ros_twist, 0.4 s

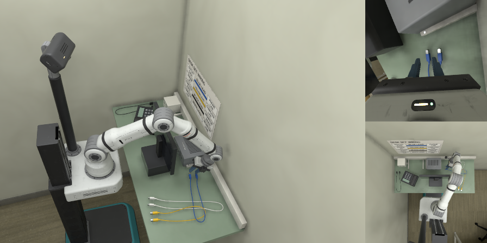R 578 -108 59, -37 22 -90, 89 -18 -41, 30. Base. Camera 97 -1031 1458, 27 66 -70, 96 -28 10

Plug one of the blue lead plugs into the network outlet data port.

twist: {linear: {x: -0.010, y: -0.002, z: -0.041}, angular: {x: 0.00, y: 0.00, z: 0.09}}
gripper: {position: 0.017}
cmd_vel: {linear: {x: 0.000, y: 0.000}, angular: {z: 0.000}}
